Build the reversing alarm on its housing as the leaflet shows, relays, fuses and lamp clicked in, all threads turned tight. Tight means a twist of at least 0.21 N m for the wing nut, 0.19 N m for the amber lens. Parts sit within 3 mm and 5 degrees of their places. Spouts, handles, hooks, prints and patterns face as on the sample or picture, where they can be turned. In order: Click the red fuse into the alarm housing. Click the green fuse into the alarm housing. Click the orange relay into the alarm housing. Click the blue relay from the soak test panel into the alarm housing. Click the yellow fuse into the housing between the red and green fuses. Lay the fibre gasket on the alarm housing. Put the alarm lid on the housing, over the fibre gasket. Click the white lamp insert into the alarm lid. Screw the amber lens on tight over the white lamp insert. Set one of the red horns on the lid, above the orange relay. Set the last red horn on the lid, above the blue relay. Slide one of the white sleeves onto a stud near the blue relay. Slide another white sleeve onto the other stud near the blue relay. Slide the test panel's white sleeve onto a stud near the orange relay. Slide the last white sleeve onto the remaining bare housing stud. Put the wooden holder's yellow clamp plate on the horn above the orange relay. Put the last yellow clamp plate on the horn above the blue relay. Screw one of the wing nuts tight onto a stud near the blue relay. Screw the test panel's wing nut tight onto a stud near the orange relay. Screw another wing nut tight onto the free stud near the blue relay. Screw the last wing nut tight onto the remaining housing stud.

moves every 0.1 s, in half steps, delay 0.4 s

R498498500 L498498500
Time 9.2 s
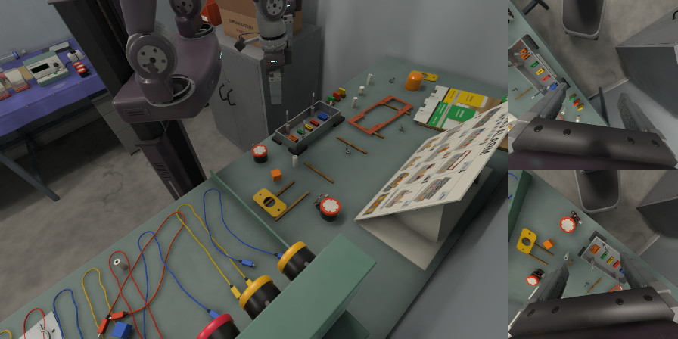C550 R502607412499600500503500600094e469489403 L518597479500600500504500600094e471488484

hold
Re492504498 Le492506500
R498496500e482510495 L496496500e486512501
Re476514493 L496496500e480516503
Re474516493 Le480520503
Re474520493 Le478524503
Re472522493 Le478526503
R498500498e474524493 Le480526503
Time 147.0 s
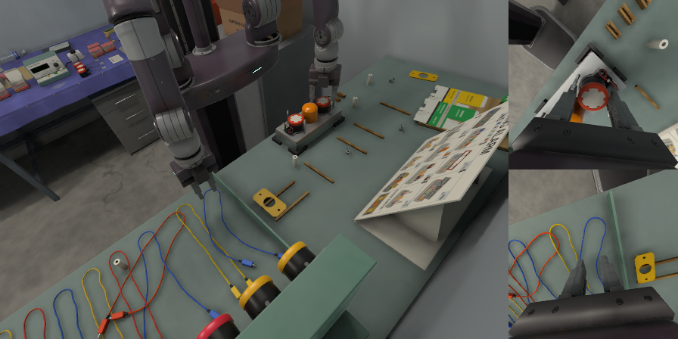C550 R451635347499600501582500557029e440518381 L543637434501600497595499469058e526515455

L547474522502460500500
L578508532502436502491
L596532540502422502500
L598544543502418500492
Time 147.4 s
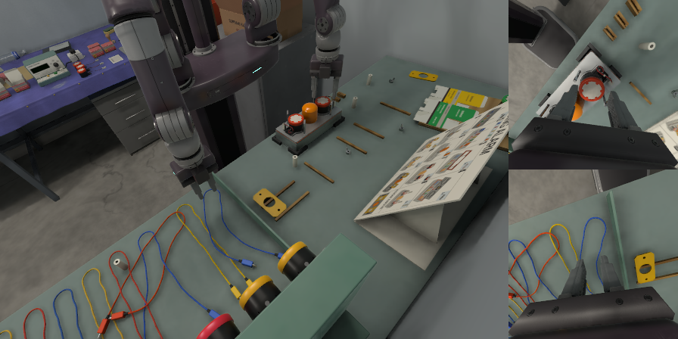C550 R451635347499600501582500557029e440518381 L545627435501600498597498475048e522508461

L590548542502422500500
L578546534502434498500
L555536525502452498500
L535524518500468498500
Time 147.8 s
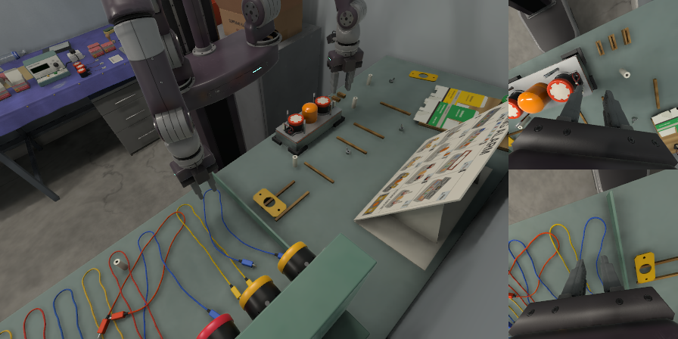C550 R451635347499600501582500557029e440518381 L564632443500600499596500529031e535514463

L516510509500484498500
L504502504500496498497
hold
hold
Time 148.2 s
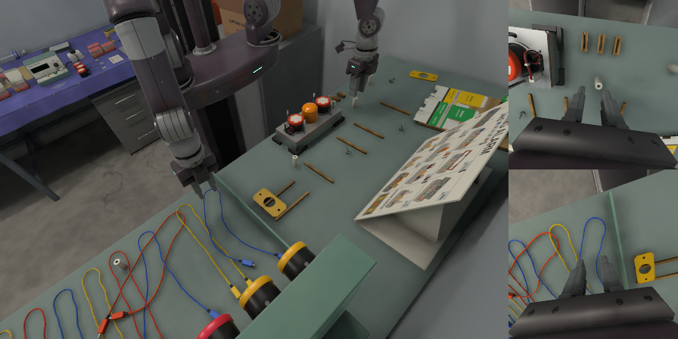C550 R451635347499600501582500557029e439518381 L577640449500600500578501562031e546522465

hold
hold
L498510502
L498524504
L500530504
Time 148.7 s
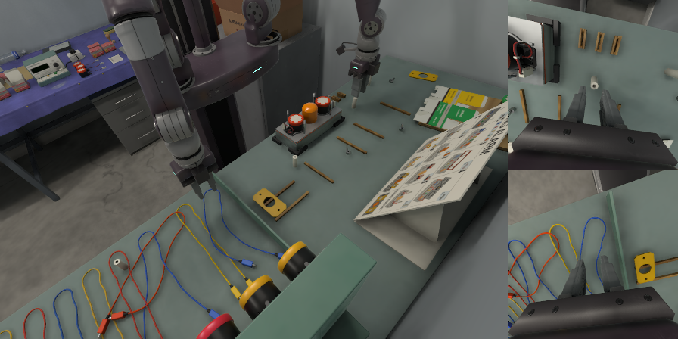C550 R451635347499600501582500557029e439518381 L578640449500600500577500564028e546523465

L500530502
L498528502
L498522502
L498512502
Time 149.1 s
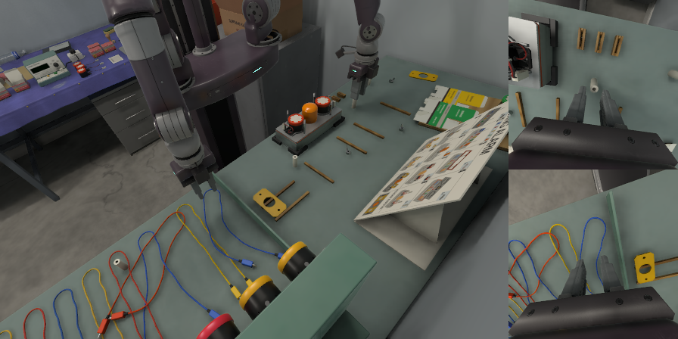C550 R451635347499600501582500557029e439518381 L578645449500600500577500564028e548526464

hold
L498498500
L500498500500500500472
hold
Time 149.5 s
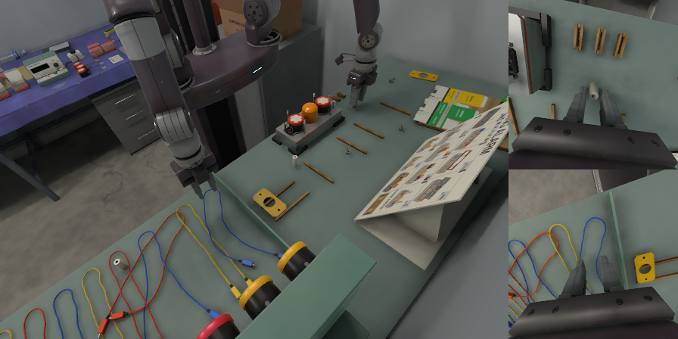C550 R451635347499600501582500557029e439518381 L578650449500600500577500564028e551530463

hold
hold
hold
hold
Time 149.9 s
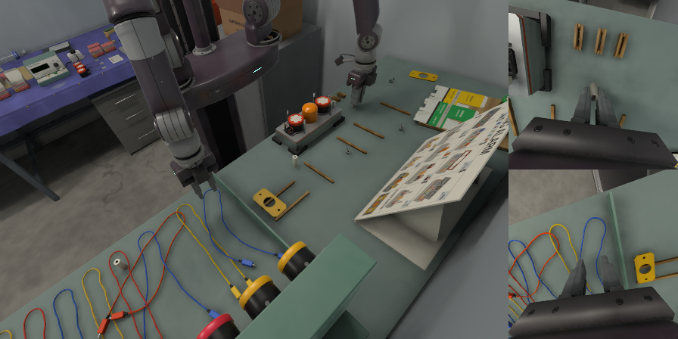C550 R451635347499600501582500557029e439518381 L578650449500600500577500564014e551530463

L498480502
L496462498
L481446487
L463436472
L446430456
L433430447
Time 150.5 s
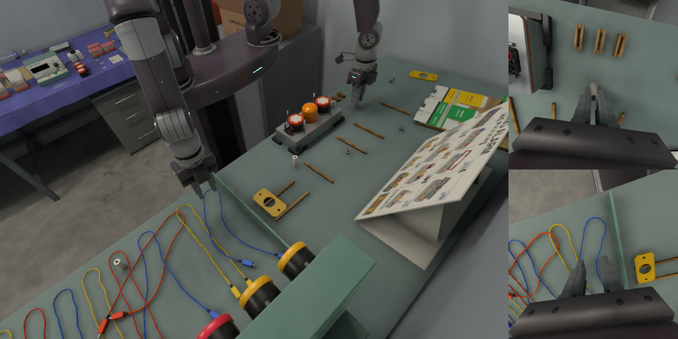C550 R451635347499600501582500557029e439518381 L577646449501600500577500564014e549527464

L429430443
L431434445
L438438449
L444446455
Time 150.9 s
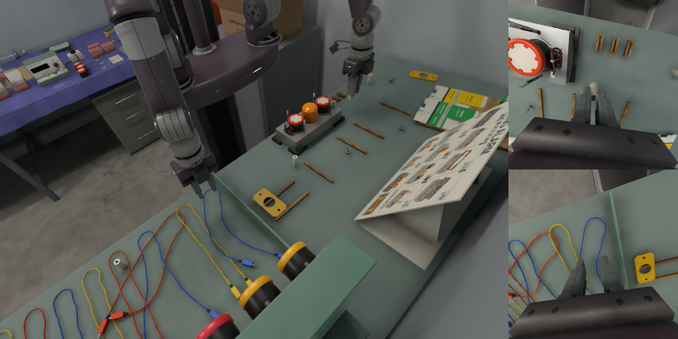C550 R451635347499600501582500557029e440518381 L567632440501600500577499564014e536515462

L460460468
L475474481
L488488491
hold
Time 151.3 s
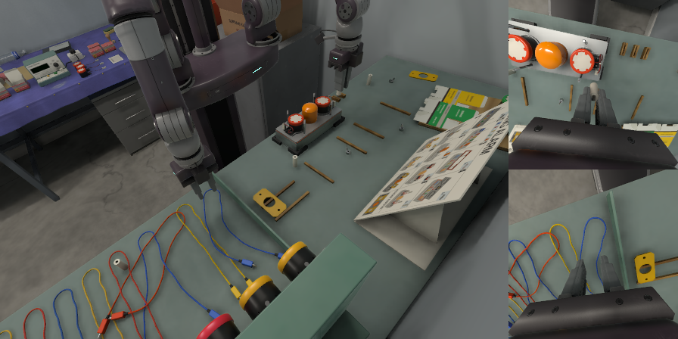C550 R451635347499600501582500557029e440518381 L553618429501600500577499564014e522507461

hold
hold
L498510502
L498524502
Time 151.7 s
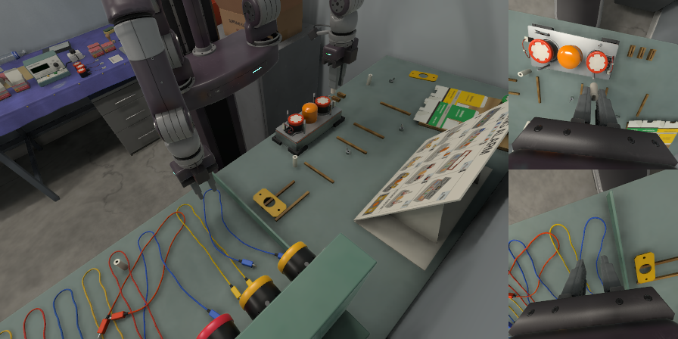C550 R451635347499600501582500557029e440518381 L550615426500600500577500564014e520506461

L500532502
L502532502
L500524502
L498514504
L498508504500500500500
